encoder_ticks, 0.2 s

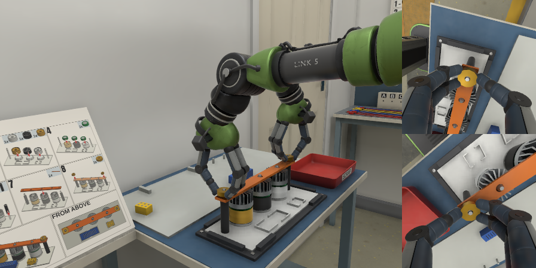R joints -32 -1 86 -18 -114 -32, 383 -74 103, 5 9 -99, 49 87 10, 18, tips 0 -18 144, 12 18 146, -12 17 145. L joints -5 -19 102 -9 -49 -164, 389 204 103, -10 -1 -99, 99 13 -10, 20, tips 0 18 145, 12 -18 147, -12 -18 146. Torso joints 844. Base. Camera 2 701 375, 64 -73 -24, -75 -66 -4
1689,2033,3028,1843,751,1685,18,0,-18,144,12,18,146,-12,17,145,1997,1832,3209,1948,1488,181,20,0,18,145,12,-18,147,-12,-18,146,844,0,0,2048

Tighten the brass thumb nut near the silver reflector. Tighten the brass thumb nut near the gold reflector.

1688,2035,3030,1844,747,1685,3,0,6,133,12,-2,138,-12,-3,137,1997,1833,3209,1947,1486,180,5,0,7,141,12,-9,143,-12,-9,143,844,0,0,2048
